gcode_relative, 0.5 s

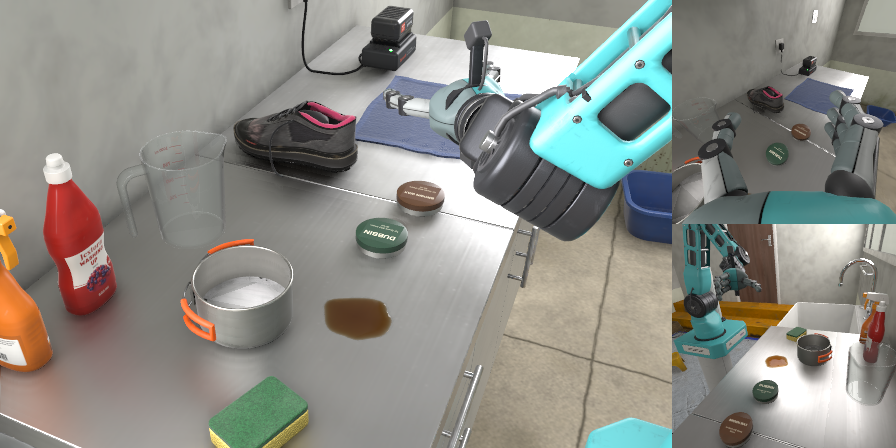R 394 -222 301, 58 -80 -16, -80 -59 6, 92, tips 0 -55 122, 19 52 124, 0 52 124, -19 52 124. Camera 213 484 619, 33 -75 -58, -92 -40 0

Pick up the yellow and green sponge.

G91 G1 X43.2 Y34.2 Z-28.3 A1.0 B9.8 C18.1 S80.9
M100 (thumb) 0.0 -3.4 0.7
M100 (index) 0.0 -2.5 0.6
M100 (middle) 0.0 -2.5 0.6
M100 (ring) 0.0 -2.5 0.6
